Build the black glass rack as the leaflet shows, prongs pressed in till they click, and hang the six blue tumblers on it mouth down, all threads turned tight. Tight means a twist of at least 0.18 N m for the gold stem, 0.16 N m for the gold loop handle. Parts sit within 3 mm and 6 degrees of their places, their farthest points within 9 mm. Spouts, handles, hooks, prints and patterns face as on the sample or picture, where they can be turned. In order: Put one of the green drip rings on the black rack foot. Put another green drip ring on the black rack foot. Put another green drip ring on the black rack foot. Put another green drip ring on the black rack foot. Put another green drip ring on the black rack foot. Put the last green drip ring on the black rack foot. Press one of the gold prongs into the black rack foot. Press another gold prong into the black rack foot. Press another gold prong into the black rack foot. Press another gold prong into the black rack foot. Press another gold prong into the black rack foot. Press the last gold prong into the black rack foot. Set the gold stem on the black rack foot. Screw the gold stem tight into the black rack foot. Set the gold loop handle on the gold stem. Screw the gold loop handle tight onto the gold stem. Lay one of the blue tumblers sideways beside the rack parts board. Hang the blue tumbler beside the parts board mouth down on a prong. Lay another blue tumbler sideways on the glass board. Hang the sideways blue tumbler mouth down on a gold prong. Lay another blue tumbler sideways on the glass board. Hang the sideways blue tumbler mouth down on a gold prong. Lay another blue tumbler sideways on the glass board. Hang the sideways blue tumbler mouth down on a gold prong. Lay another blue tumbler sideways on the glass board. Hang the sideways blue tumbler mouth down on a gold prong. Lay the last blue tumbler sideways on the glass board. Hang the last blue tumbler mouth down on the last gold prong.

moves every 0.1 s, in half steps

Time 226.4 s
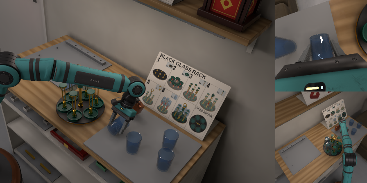C539 R502758492468587463425500566063

hold
R499496498500500500525
hold
hold
R497498500
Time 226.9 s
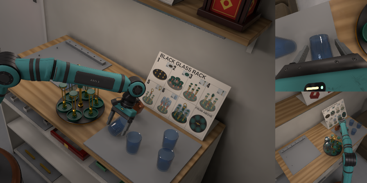C539 R502758491468587463425500566088

R497498500507500495500
R498500501520500483500
R498498501534500471500
R498498501542500463500
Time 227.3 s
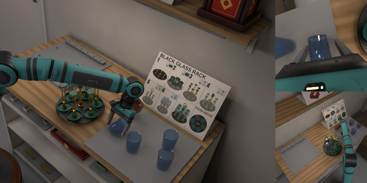C539 R502758492474592470424500565088

R498496501546500458500
R501498502549500455500
R501496502553500453500
R501496502554500452500
